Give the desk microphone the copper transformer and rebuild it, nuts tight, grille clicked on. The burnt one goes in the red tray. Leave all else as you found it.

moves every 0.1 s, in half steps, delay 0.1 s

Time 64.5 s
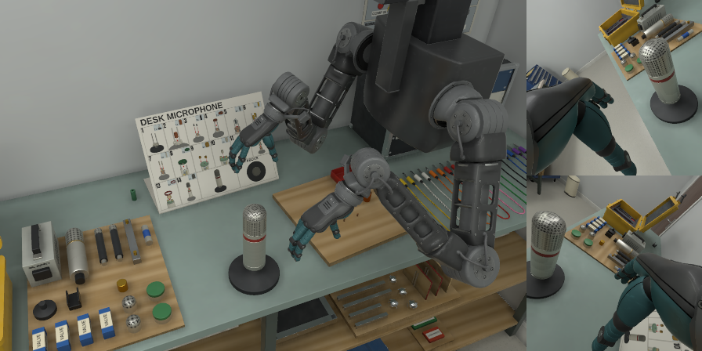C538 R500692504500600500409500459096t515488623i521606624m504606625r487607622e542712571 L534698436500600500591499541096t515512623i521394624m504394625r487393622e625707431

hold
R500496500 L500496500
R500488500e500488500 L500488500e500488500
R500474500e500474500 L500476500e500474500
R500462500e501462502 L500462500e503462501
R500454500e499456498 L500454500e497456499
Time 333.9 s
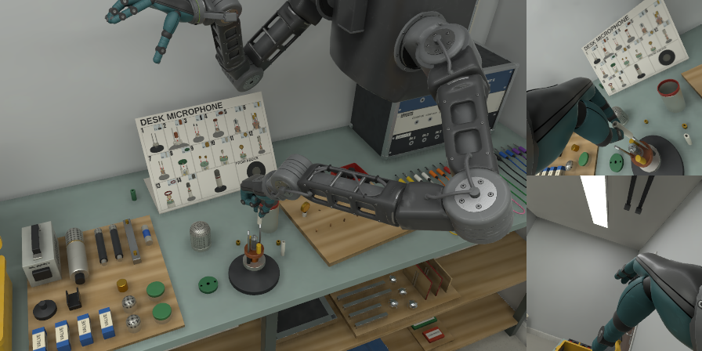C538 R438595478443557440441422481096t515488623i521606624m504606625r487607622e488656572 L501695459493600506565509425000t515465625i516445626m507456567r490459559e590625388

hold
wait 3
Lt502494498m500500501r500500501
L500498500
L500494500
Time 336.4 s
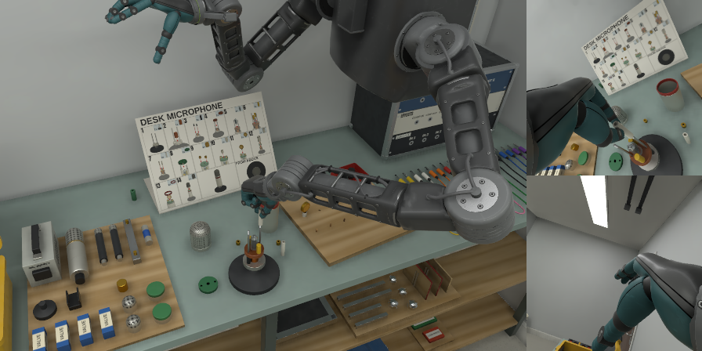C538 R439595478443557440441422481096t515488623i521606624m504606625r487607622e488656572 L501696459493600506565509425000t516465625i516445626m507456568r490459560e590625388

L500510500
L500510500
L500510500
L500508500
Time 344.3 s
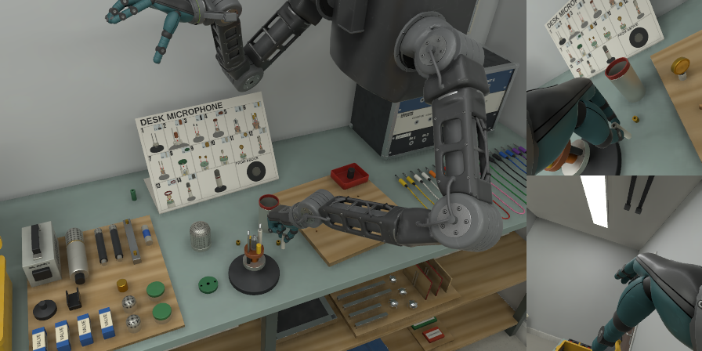C538 R439595478443557440441422481096t515488623i521606624m504606625r487607622e488656572 L519731474496600504570505428000t515465624i516445626m506456565r490459558e594645399

L487386488499502498500
L480386482499502498500
L474388478499504498500
L465394471500504500500
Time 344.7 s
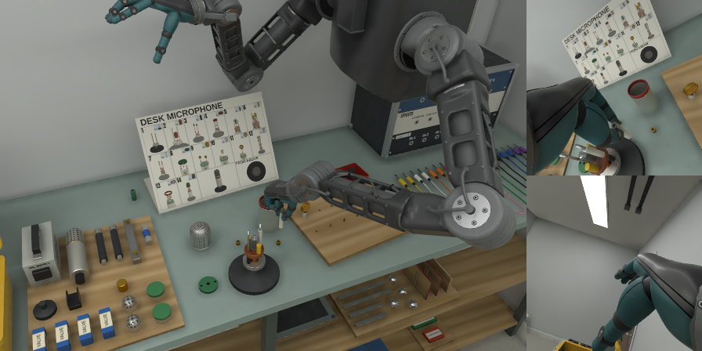C538 R439595478443557440441421481096t515488623i521606624m504606625r487607622e488656572 L515707471497600503569505428000t515465624i516445626m506455565r490458557e595635393

L459398465500504500500
L449408455
L442420449500502500500e476456483
L439450446502502499500e473472491
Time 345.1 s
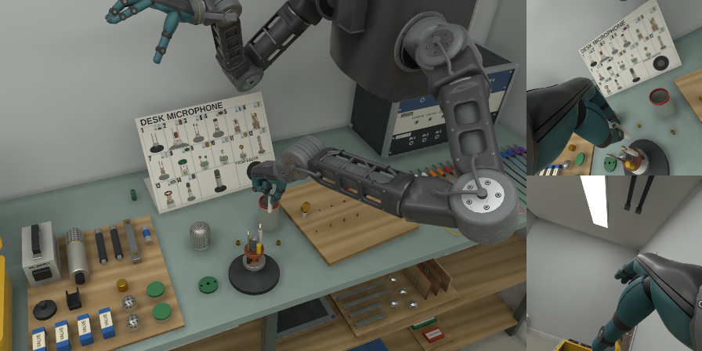C538 R439595478443557440441421481096t515488623i521606624m504606625r487607622e488656572 L504685462496600503567505426000t515465624i516445626m506455565r490458557e591623387

L442484449
L456522463500502500500
L472548477
L487550488500502500500
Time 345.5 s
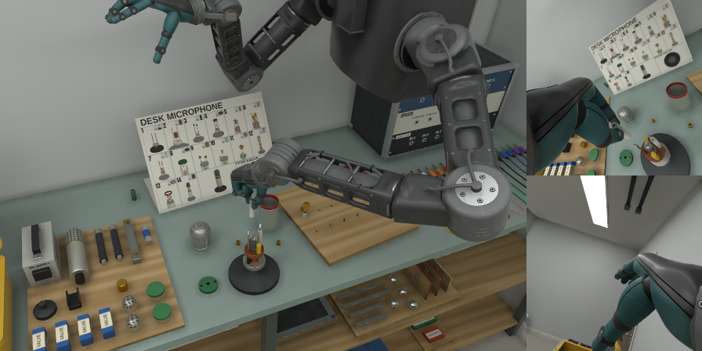C538 R438595478443557440441421481096t515488623i521606624m504606625r487607622e488656572 L496686455497600504566505425000t515465624i516445626m506455565r490458557e587622387

L496538495
L500518500
hold
L500500500
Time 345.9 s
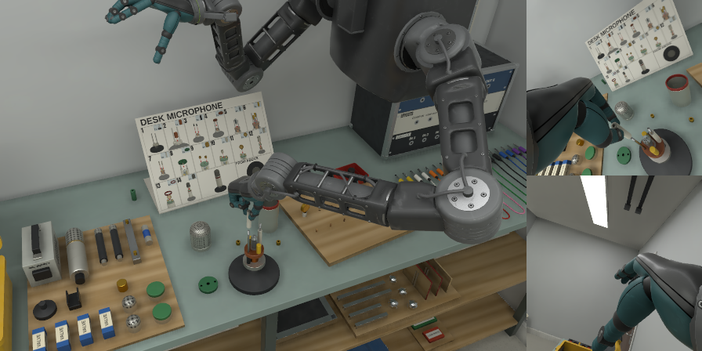C538 R439595478443557440441422481096t515488623i521606624m504606625r487607622e488656572 L495692454497600504566505425000t515465624i516445626m506455565r490458557e586625388

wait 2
L500502500
L497506499499500498500
L497508499
L497508499
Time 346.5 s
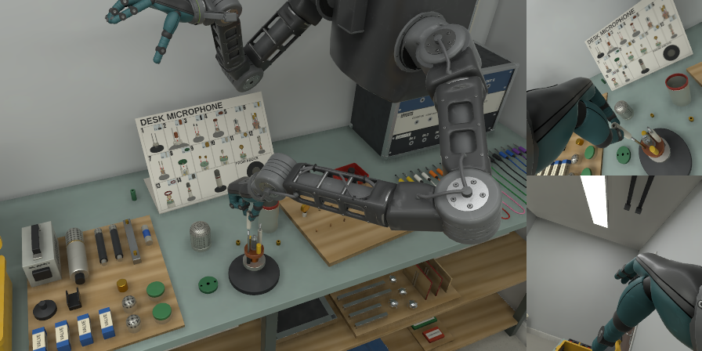C538 R439595478443557440441422481096t515488623i521606624m504606625r487607622e488656572 L494693454498600504566504425000t515465624i516445626m506455565r490458557e586626388

L500508500
L500510500
L501508502502500499500
L500506500
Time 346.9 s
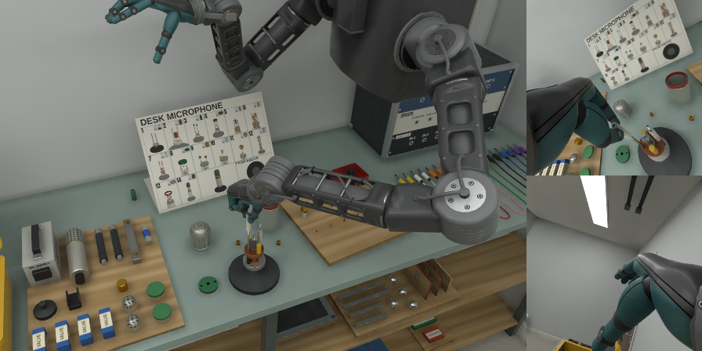C538 R439595478443557440441422481096t515488623i521606624m504606625r487607622e488656572 L494695453498600504566504425000t515465624i516445626m506455565r490458557e585626389

L500506500
hold
L500506500
L500508500
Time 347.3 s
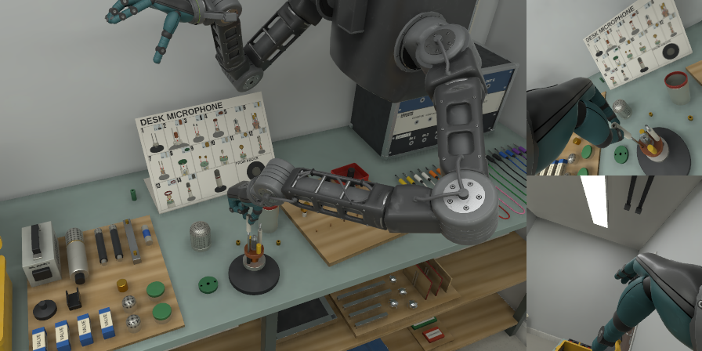C538 R439595478443557440441422481096t515488623i521606624m504606625r487607622e488656572 L494696453498600504566504425000t515465624i516445626m506455565r490458557e585627389

L500510500
L500510500
L500510500
L500510500
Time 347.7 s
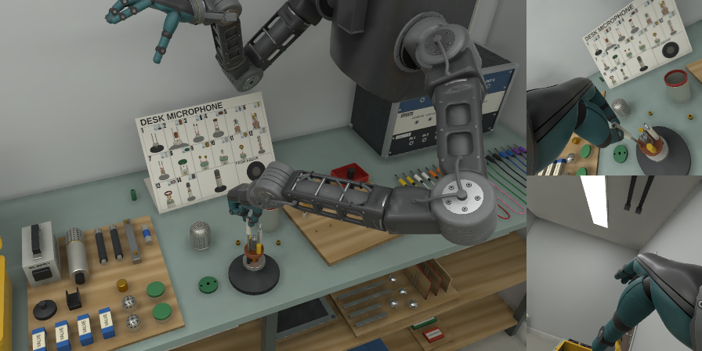C538 R439595478443557440441422481096t515488623i521606624m504606625r487607622e488656572 L494698453498600504566504425000t515465624i516445626m506455565r490458557e585628389

L500508500
hold
L500502500
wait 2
L500514500
